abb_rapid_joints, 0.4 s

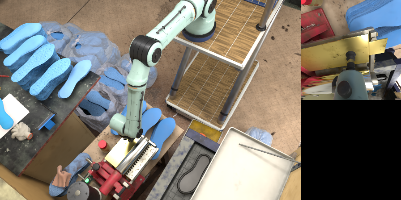R joints 4 73 8 77 -4 30 -82, 892 -97 192, 1 10 -100, -99 10 0, 40. Camera 1135 333 1475, -34 -32 -88, -54 83 -10
MoveAbsJ [3.8,73.2,7.8,76.7,-4.1,29.7,-82.1], vmax, fine, tool0;
g_MoveTo 40.0;

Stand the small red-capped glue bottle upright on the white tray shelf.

MoveAbsJ [5.0,70.2,5.9,79.0,-3.5,26.5,-80.8], vmax, fine, tool0;
